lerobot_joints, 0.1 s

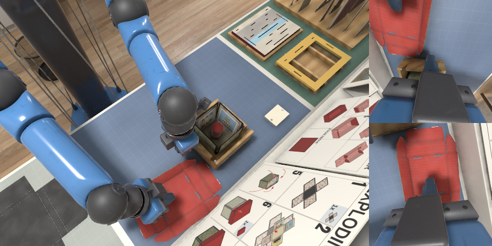R joints -7 32 53 27 -72 -84, 650 -54 35, 18 45 -88, 98 -12 13, 0. L joints -18 27 73 0 -101 -79, 574 57 82, 0 0 -100, -99 12 0, 0. Torso joints 725. Base. Camera 758 -84 694, -34 29 -89, 67 75 -1
{"right_j1.pos": -6.6, "right_j2.pos": 31.5, "right_j3.pos": 52.7, "right_j4.pos": 26.5, "right_j5.pos": -71.7, "right_j6.pos": -83.7, "right_grip.pos": 0, "left_j1.pos": -17.8, "left_j2.pos": 27.5, "left_j3.pos": 73.0, "left_j4.pos": -0.1, "left_j5.pos": -100.8, "left_j6.pos": -79.2, "left_grip.pos": 0, "t1.pos": 725.3, "forward.pos": 0.0, "left.pos": 0.0, "turn_left.pos": 0.0}

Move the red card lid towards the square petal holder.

{"right_j1.pos": -6.7, "right_j2.pos": 31.3, "right_j3.pos": 53.1, "right_j4.pos": 26.5, "right_j5.pos": -71.8, "right_j6.pos": -83.6, "right_grip.pos": 0, "left_j1.pos": -17.8, "left_j2.pos": 27.4, "left_j3.pos": 73.0, "left_j4.pos": -0.1, "left_j5.pos": -100.8, "left_j6.pos": -79.2, "left_grip.pos": 0, "t1.pos": 725.3, "forward.pos": 0.0, "left.pos": 0.0, "turn_left.pos": 0.0}
